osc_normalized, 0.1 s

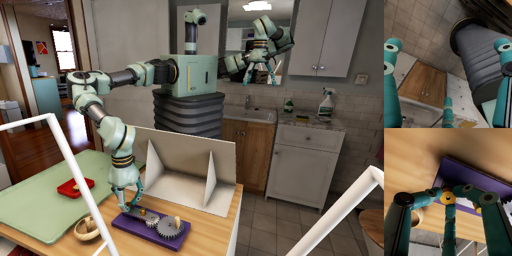R 393 -544 63, 0 0 -100, 93 37 0, 22, tips 0 -19 146, 18 7 146, -14 13 145. L 359 134 405, 0 0 -100, 0 -100 0, 142, tips 0 82 147, 71 -41 147, -71 -41 147. Base. Camera 942 -725 526, -73 59 -34, 62 78 2

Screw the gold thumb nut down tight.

[0.003, -0.001, -0.001, 0.000, 0.000, -0.006, 0.91, 0.000, 0.008, -0.006, -0.010, -0.003, -0.007, 0.005, -0.010, -0.007, 0.000, 0.000, 0.000, 0.000, 0.000, 0.000, -1.00, 0.000, 0.000, 0.000, 0.000, 0.000, 0.000, 0.000, 0.000, 0.000, 0.000, 0.000, 0.000]
